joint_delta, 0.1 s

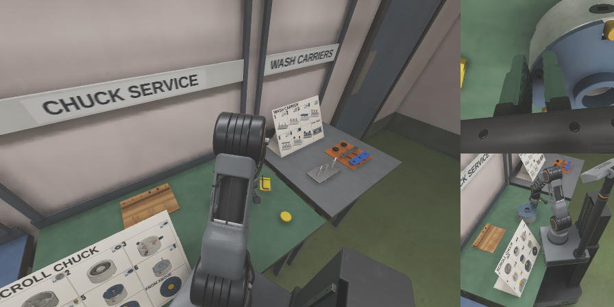R joints 72 28 121 0 31 -43, 178 -362 94, 0 0 -100, 47 88 0, 15. Torso joints 579. Base. Head -59 41. Camera -17 93 765, 39 -65 -65, -86 -51 0

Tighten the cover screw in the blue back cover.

R491507487500507508500 B500500500
